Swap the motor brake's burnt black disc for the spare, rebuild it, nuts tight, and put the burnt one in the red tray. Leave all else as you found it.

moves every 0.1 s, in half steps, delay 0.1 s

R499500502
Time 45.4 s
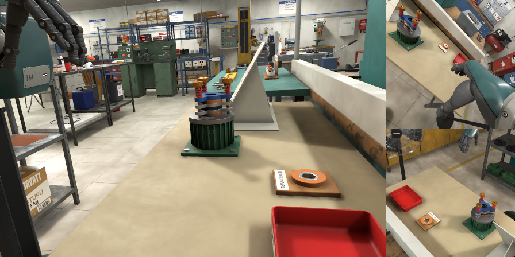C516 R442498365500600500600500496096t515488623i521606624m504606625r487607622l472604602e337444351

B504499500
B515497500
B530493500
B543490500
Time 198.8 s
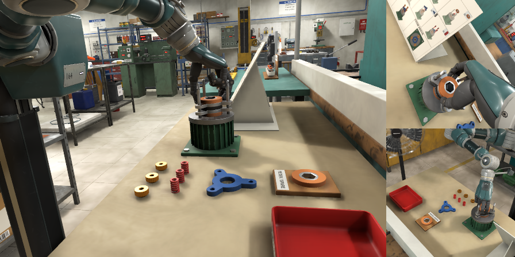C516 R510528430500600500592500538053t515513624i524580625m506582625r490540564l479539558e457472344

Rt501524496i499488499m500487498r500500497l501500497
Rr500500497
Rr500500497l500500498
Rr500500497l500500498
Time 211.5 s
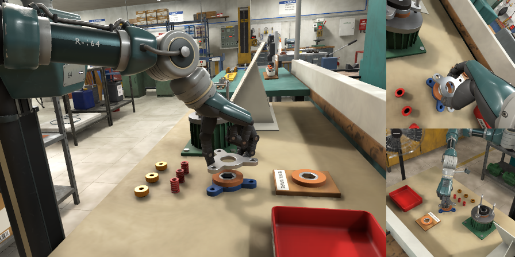C516 R514551376500600500592500538051t515514625i524579625m506581625r490543556l478542551e423487324

R497534503t501527494i499488498m500487497
R499518504500502500500t500509499i500496499m500495499
Rt500499500i500501500m500501500e504494499
Rt500499500i500502500
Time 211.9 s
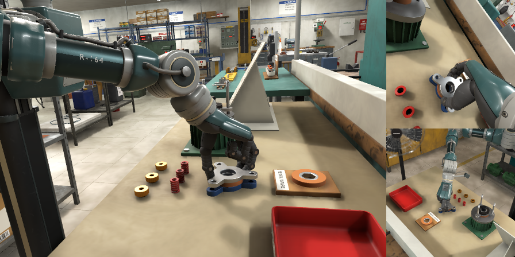C516 R514556376500600500593500538053t515512624i524579625m507582625r490543556l478542551e424488325

R497502501t500499500i500502500m500502500
Rt500499500i500502500m500502500
Rt500494500i500505500m500506500r500499501l500499501
Rt501493500i500506500m499508500r500499502
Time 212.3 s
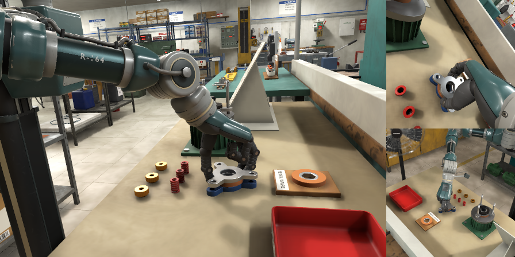C516 R514556376500600500593500538060t514509624i524583625m507586625r490543556l478541551e424487325

Rt501496500i500504500m500505500r500498506l500499504
R499492504t501500500m499500500r500499504l501499503
R499462502t500501500m500497500r500499506l501499506
R499428502t500501500m500497500r500499505
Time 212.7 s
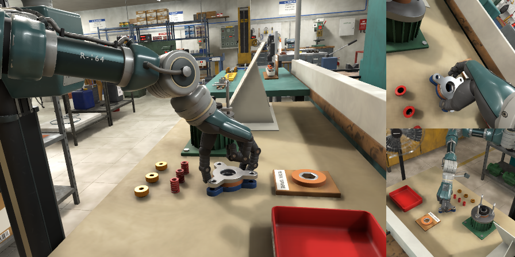C516 R514554376499600500593500538067t515506624i524587625m506589625r490541562l478540555e423486325

R499398502l501500504
R499386504
R499382508r500500501l500500501
R498386516e505470504
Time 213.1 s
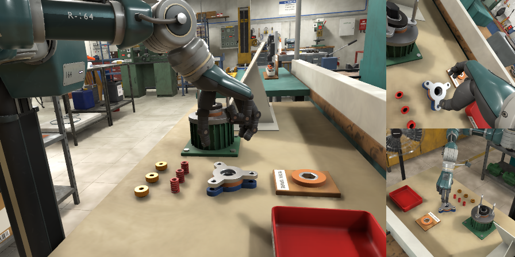C516 R514532376500600500593500538066t515506624i524587625m506588625r490540566l479539559e421483324

R498396542e521468507
R497410569e536466513
R494436595
R493460610500500500500
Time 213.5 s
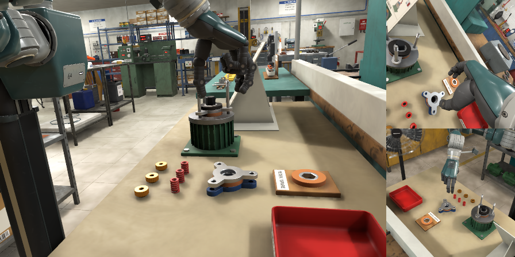C516 R513513388500600500593500538066t515506624i524587625m506588625r490540566l478539559e428476327

R493480616
R492492618
R491498620e573468541
R490500617501498498500e572466549
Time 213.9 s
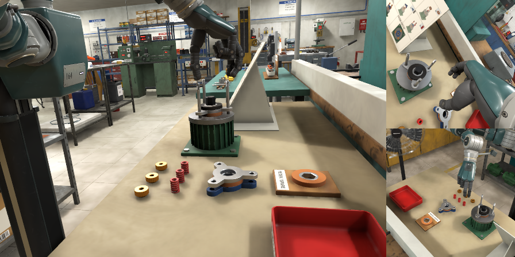C516 R511511412500600500593500538066t515506624i524587625m506588625r490540566l478539559e443469334

R492502607
R491504590
R493506555
R496504522
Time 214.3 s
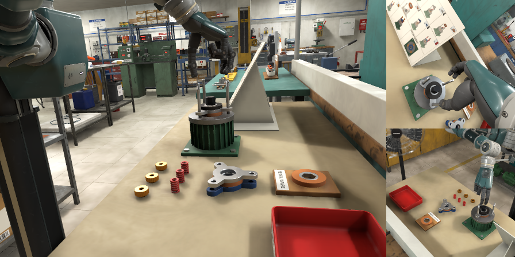C516 R510512430500600500592500539066t515506624i524587625m506588625r490540566l478539559e455465344

hold
R497500501
hold
hold
hold
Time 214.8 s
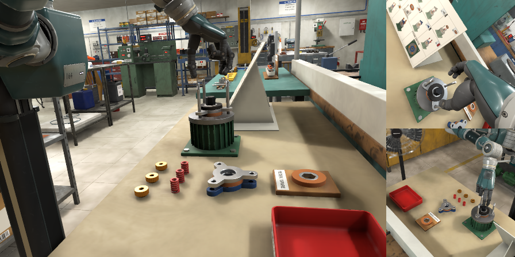C516 R510512430500600500592500539066t515506624i524587625m506588625r490540566l478539559e455465344

R497522501
R497544503
R497556503
R499554504e505520498
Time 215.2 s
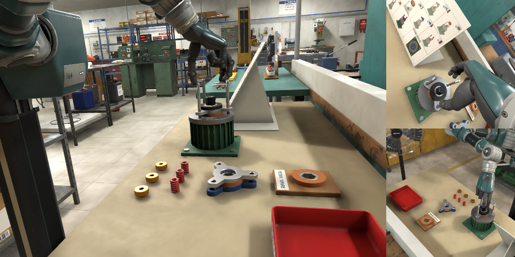C516 R510519430500600500592500539066t515506624i524587625m506588625r490540566l478539559e456468344

R499554502
R497552503
R497546503
R499536504
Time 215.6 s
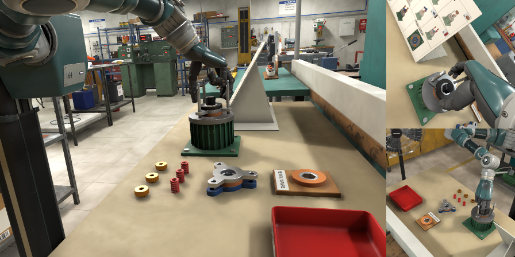C516 R510530430500600500592500538066t515506624i524587625m506588625r490540565l478539559e457473344

R499520502
R501508503
Rr499500501
Rt500502500i500496500m500497500
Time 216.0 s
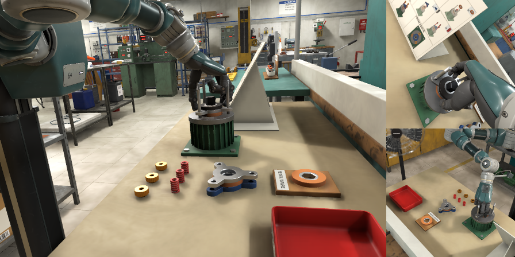C516 R510533430501600501592499538066t515506624i524587625m506587625r490540566l478539559e458474343

Rt500508500i500491500m500492500r500500501
Rt500512500i500489500m500488500
Ri500495500m500495500
Rt500502500i500499500m500498500r500501500
Rt500511499i499495500m500494499r500501498l501500498
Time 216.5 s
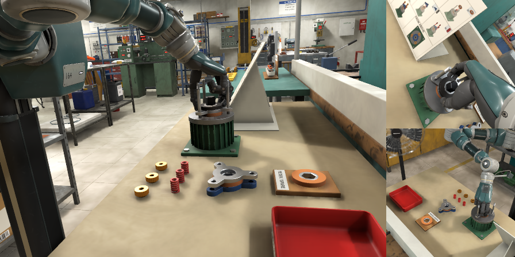C516 R510533430501600501592498538054t515512625i524580625m506582626r490540565l479539559e458475343

Rt501520497i499490499m500490497r500500497
Rt501523496i499489498m500488497r500500497l501500497
Rt501524496i499487498m500487497r500500497
Rr500500497l500500498
Rr500500497l500500498
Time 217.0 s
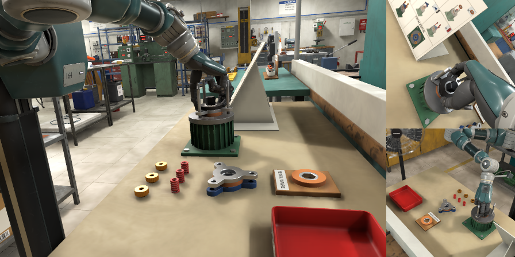C516 R510533431501600501592499538052t515512624i524578625m506581625r491540561l479539556e458474344

Rr500500497l500500498
hold
R499494504r499501498l500501498
R499472504
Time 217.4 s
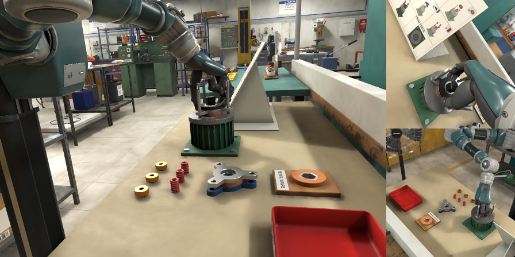C516 R510533431500600500592500538052t515512625i524578625m506580625r490540558l479540553e458474344

R499448502
R499432502t502525496r500501499l500501498e488464498
R499430502
R499430504
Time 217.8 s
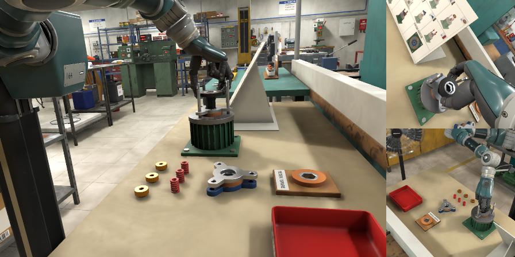C516 R510521431500600500592499539052t515512625i524578625m506580625r490541557l478541551e456468344

R498434499r500502499
R495446477
R494462451
R490482420
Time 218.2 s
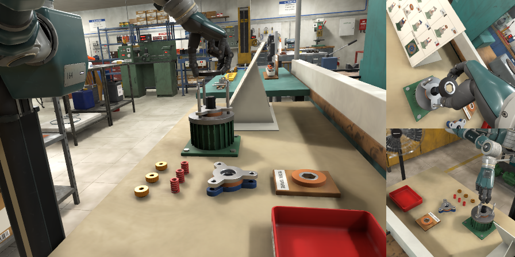C516 R510510426500600500592500539052t515512625i524578625m506580625r490543556l478541551e451465341

R489496399e420526444
R489502388499500502500
R489502386
R489504388
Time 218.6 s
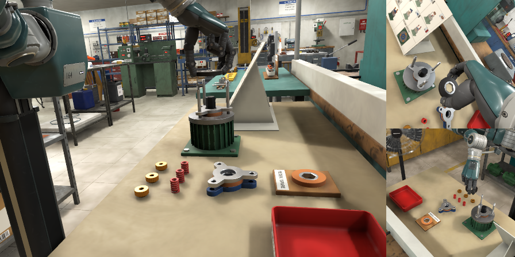C516 R508510403500600500592500539052t515512625i524578625m506580625r490543556l478541551e434472330

R487504387
R488506385
R488510385
R488520390
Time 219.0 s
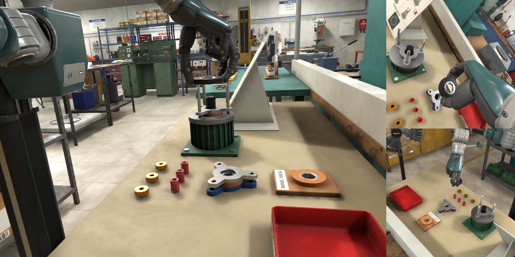C516 R506511382500600500592500539052t515512625i524578625m506580625r490543556l478541551e422478325

R489532394
R490552403
R490570414
R492588433
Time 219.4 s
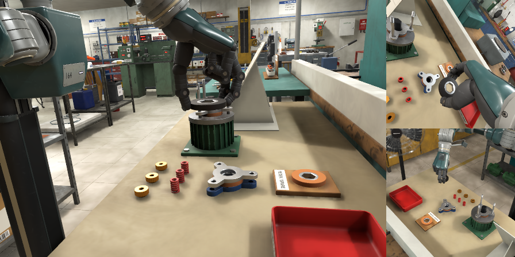C516 R505521358500600500592500539052t515512625i524578625m506580625r490543556l478541551e407485322

R492600451
R494608470
R495610483
R496604494
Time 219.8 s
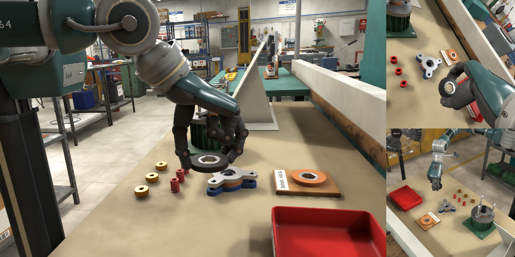C516 R504543351500600500592500539052t515512625i524578625m506580625r490543556l478541551e403487322

R496588501
R497554503
R499520504
R499502502
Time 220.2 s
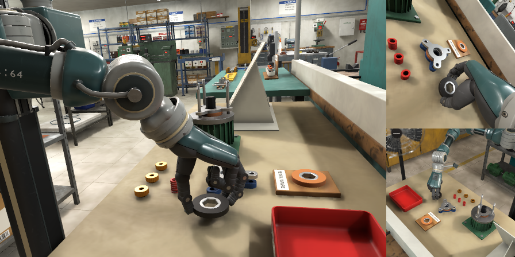C516 R504556350500600500592500539052t515512625i524578625m506580625r490543556l478541551e405488322

hold
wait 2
R499508504
R498518506
R499522504
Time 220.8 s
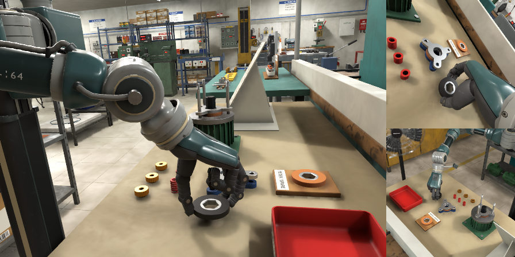C516 R504558350500600500592500538052t515512625i524578625m506580625r490543556l478541551e406488322

R499516504t502519497i499491499m500491498
R497512501t500507500i500497500m500497500
R496510501499502502500t500499500i500501500m500501500
R496510501i500502500m500502500
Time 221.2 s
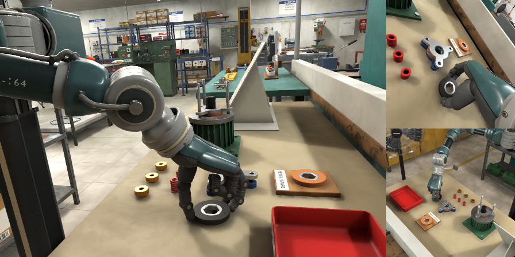C516 R505559351501600501592499538053t516511625i524578625m506580625r490543556l478541551e406488322

Rt500499500i500503500m500503500
Rt500499500i500504500m500503500
Rt500495500i500509501m500507501r500499501l500499501
Ri499510501m500508501r500497503
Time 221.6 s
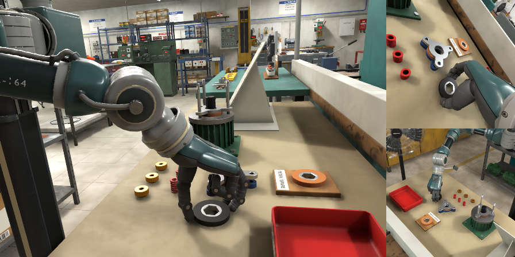C516 R505559351501600500593499538056t516510625i524580625m506582624r490543556l478541551e406488322

Rt500495500i499511500m500508501r500498506l501498505
R497506503t500499500i499510500l501499504
R499478504t500501500r500500503
R504448506i500501500m500502501r500500505l500500505
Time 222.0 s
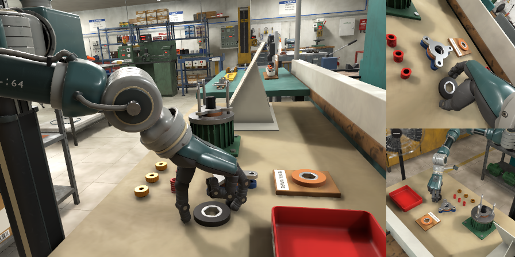C516 R504559350501600501593499538069t515505625i523591625m506588625r490540562l479539555e406488322

R529436514499496502500t500511500i500494500m500493500r500500503l500500503
R556448526500494500500t501526498i500485500m500485498r500501500l500500501
R582468538500492500500t500498500i501498500m500499500r500500501l500500501
R593486542500490500500
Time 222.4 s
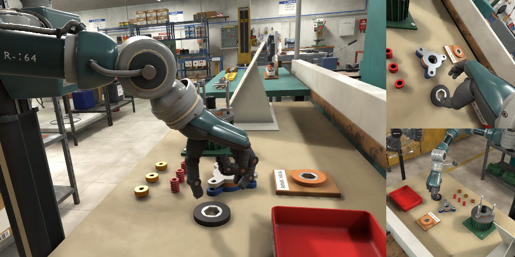C516 R512548354500600500592500540044t516522624i523582626m506580625r490541564l478539558e415487323

R597494543500490500500e605494522
R595496542498490499500e604496529
R595496542498490499500e601498538
R595498542499490497500e599504544
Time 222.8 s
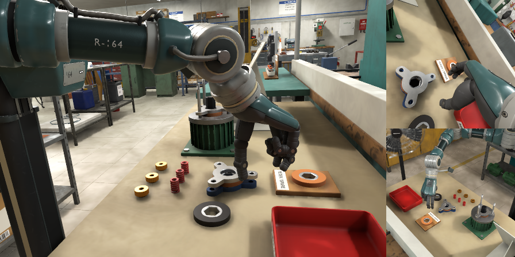C516 R532547362499600500588501547065t515507625i524587625m506587626r490540566l478539559e437486329

R588498540501490498500
R571500534499492497500
R542498519
R516498508
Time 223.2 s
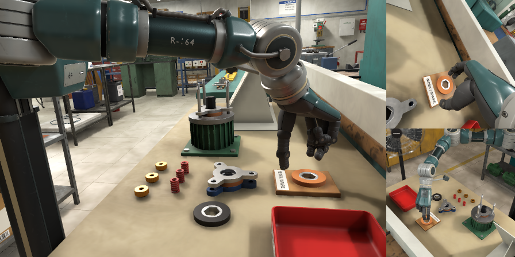C516 R550547370500600500585500553065t515506625i524587625m506587626r490540566l478539559e452488338

hold
R499498502500500500500
hold
hold
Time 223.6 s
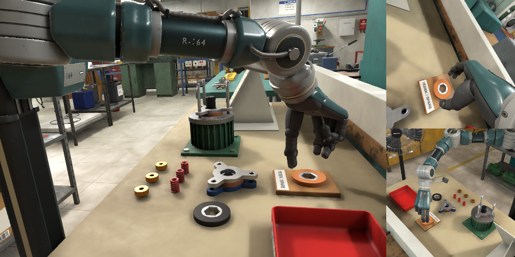C516 R551547370500600500585500553066t515506625i524587625m506587626r490540566l478539559e452488338

R498508506500512500500
R500518506500522500500
R500528506501522498500
R500534506499518497500
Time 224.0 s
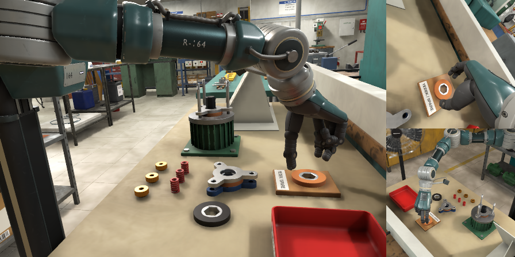C516 R551550371500600500590500544066t515506625i524587625m506587626r490540566l478539559e452488338

R499534504
R497528503500504500500
R497516501
hold
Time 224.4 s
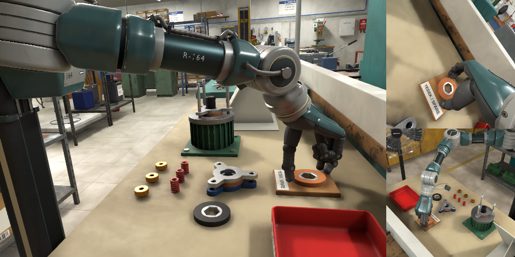C516 R551556371500600501592500538065t515506625i524587625m506587625r490540566l478539559e452490338

hold
Rt500501500i500497500m500497500
Rt500507500i500492500m500492500
Rt500511500i500488500m500489500
Rt500510500i500495500m500495500
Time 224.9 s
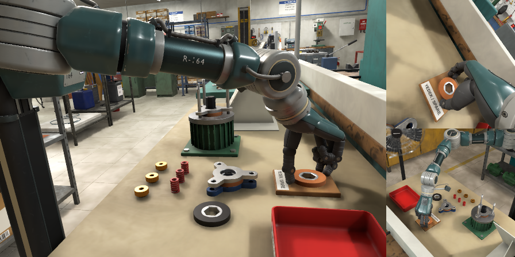C516 R552556371501600501592499538057t515510625i524582626m506582625r490540566l478539559e453490338

Rt500499500m500499500
Rt500507499i499496499m500496499r500500499l501500499
Rt501517498i499491499m500491498r500500497l501500497
Rt501524496i499489498m500488497
Rr500500497l501500497
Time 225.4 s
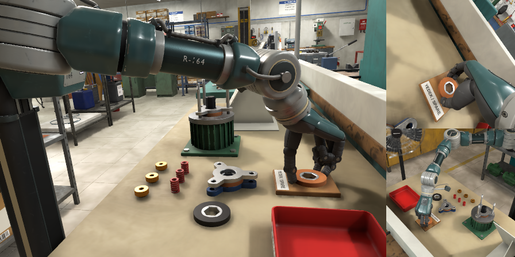C516 R551556371500600501592499538052t515512624i524579625m506581625r490540563l479539557e453490338

Rt501524496i499487498m499486497r500500497
Rr500500497l500500498
Rr500500497l500500498
hold
R497494501m500487498r500501497l500501498
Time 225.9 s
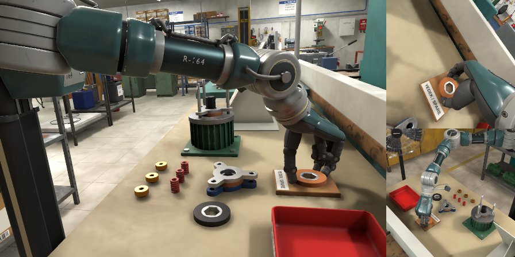C516 R551556371500600501592499538052t515512624i524578625m506580625r491540559l479539554e453490338

R497468501
R499434502
R499404504r499501499l500501499
R499392504e496456499
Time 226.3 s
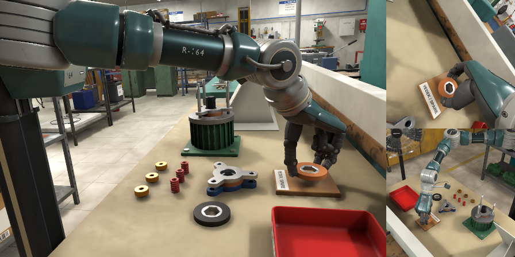C516 R551548371500600501592500538052t515512624i524578625m506580625r491541557l479540552e451486337

R498388506e497448501
R496390511r500501499l500501499
R481400529
R468412548
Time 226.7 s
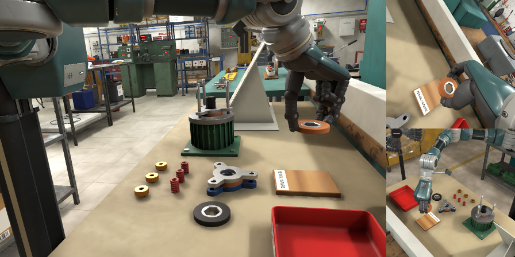C516 R551526372500600500592499538052t515512624i524578625m506580625r490542556l478542551e450477337

R455434567
R446452581
R441470589
R440480591e494480500
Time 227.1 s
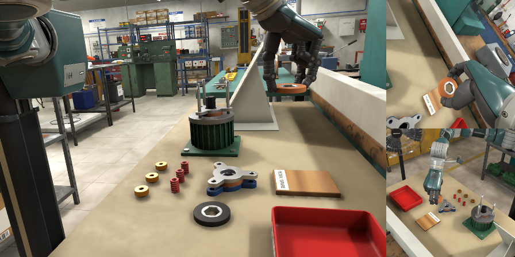C516 R541513386500600500592500538052t515512624i524578625m506580625r490542556l478542551e447472336

R439490593e499478504
R438496592
R438500592
R439498593
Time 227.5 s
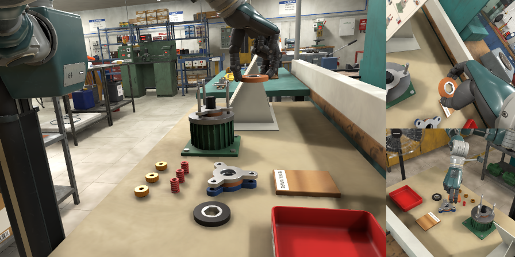C516 R528512404500600500592500538052t515512624i524578625m506580625r490542556l478542551e447468337

R439498593
R438498591e524478523
R443498584e525476526
R451498572
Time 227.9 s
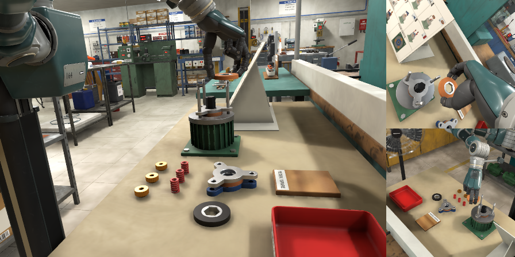C516 R515512423500600500592500538052t515512624i524578625m506580625r490542556l478542551e452464342

R469500546
R486500523
hold
R497498501
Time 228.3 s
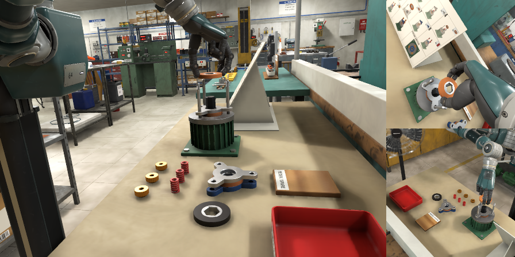C516 R510512431500600500592500538052t515512624i524578625m506580625r490542556l478542551e455463345

hold
hold
R499502504
R497510503
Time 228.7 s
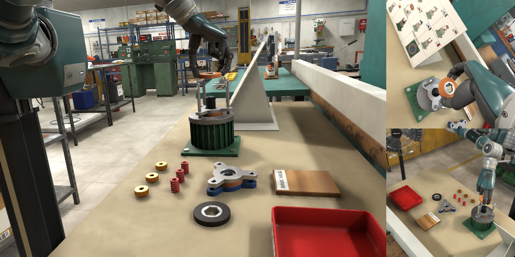C516 R510512430500600500592500538052t515512624i524578625m506580625r490542556l478542551e455463344

R497528503
R497542501
R497552501
R497552503
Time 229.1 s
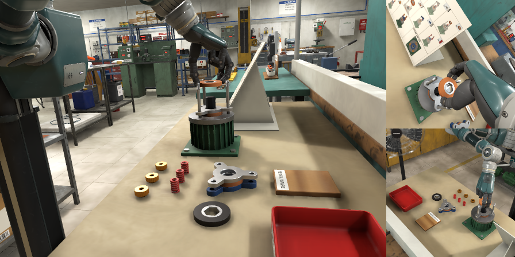C516 R510519430500600500592500538052t515512624i524578625m506580625r490542556l478542551e456465344

R497552503e505520498
R497552503e506518500
R497544503
R497534501t501518498i499491499m500490498r500501500
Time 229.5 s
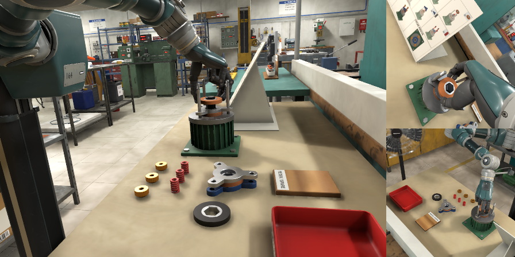C516 R510531431500600500592500538052t515512624i524578625m506580625r490542556l478542551e458470344

R497516501t500506500i499497500m500497500
R497504501500502500500t500499500i500501500m500501500r500499500
Rt500499500i500501500m500501500r500499500
Rt500499500i500502500m500502500
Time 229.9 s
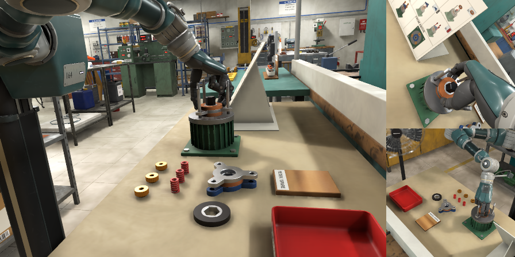C516 R510533431500600500593500538055t515510625i524580625m506582626r490542556l478542551e458472344

Rt500498500i500502500m500502500
Rt500495500i500507500m500505500r500500501l500499501
Rr500498503
Rt500498500r500499506l501498505
R499494502r500499504l501499504
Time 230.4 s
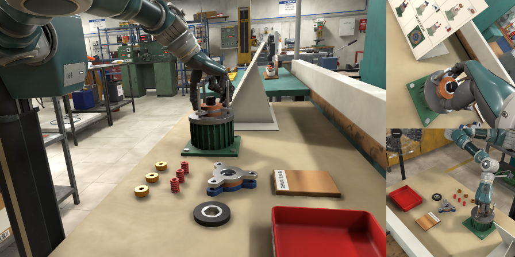C516 R510533431500600500593500538066t515506625i524586625m506587626r490540558l478541552e458472344

R499472502t500501500r500500503l501499506
R501446503r500500503
R499432504l500499503
R497430503r500500502
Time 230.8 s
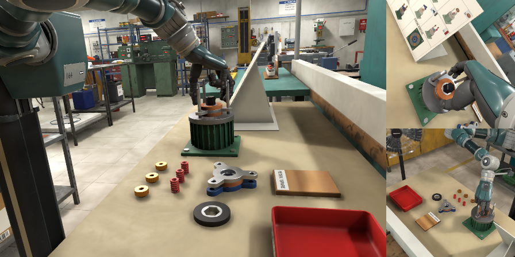C516 R510527431500600500593500538066t515506625i524587625m506587626r490540563l479539558e457470344

R499428504r500500502l500500501e487466500
R501432498e485468499
R500446481e477482488
R500464458r500500501e465500473
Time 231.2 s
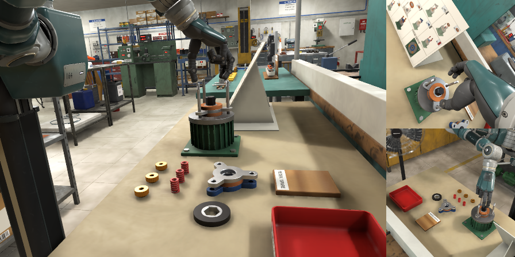C516 R510512430500600500593500538065t515506625i524587625m506587626r490540565l479539559e454462344

R502482429e449516459
R504496410e437528450
R506504400e433534451
R504506398500502500500e434536458
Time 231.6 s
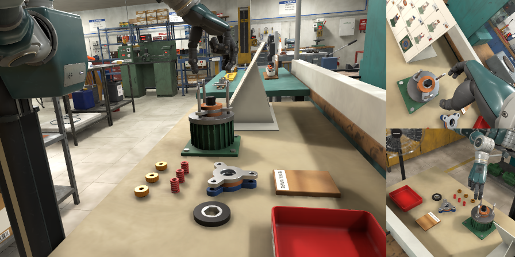C516 R511509414500600500593500538065t515506625i524587625m506587626r490540566l479539560e442467334

R505508396e433534461
R504512398
R504528404
R504548412498502499500
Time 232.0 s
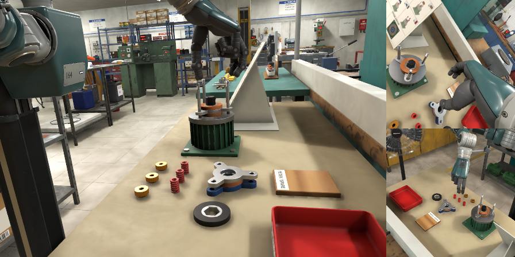C516 R513511393500600501593500537065t515506625i524587625m506587626r490540566l479539560e429474327

R502570429
R500584445
R500594464
R498598476
